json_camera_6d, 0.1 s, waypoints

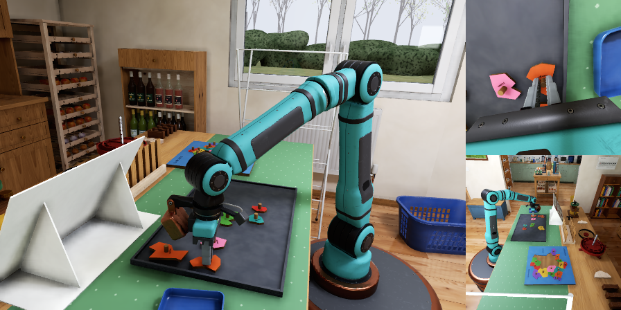R -63 253 763, -4 94 34, -13 33 -93, 13. Camera 527, 4 -94 -33
{"arm": {"position": [-0.063, 0.253, 0.763], "rotation": [0.991, 0.078, -0.109, -0.129, 0.331, -0.935], "gripper": 0.013}}

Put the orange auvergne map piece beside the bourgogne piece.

{"arm": {"position": [-0.064, 0.247, 0.761], "rotation": [0.991, 0.080, -0.109, -0.129, 0.327, -0.936], "gripper": 0.000}}
